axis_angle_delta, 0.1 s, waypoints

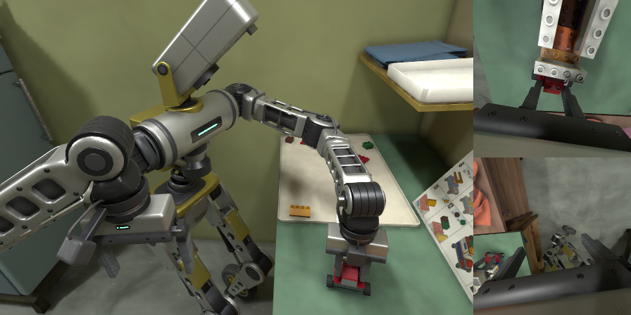R 289 -340 270, 0 0 -100, -81 -59 0, 110. L 516 -33 65, 0 0 -100, 95 32 0, 39. Base. Camera 587 -455 609, -56 66 -51, 80 60 -10

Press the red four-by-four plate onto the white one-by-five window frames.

right position: 0.0 0.0 0.1; rotation: -0.02 0.01 1.00 0.5
left position: 0.0 0.0 2.0; rotation: 0.51 0.73 -0.46 0.2
base: 0.0 0.0 0.0
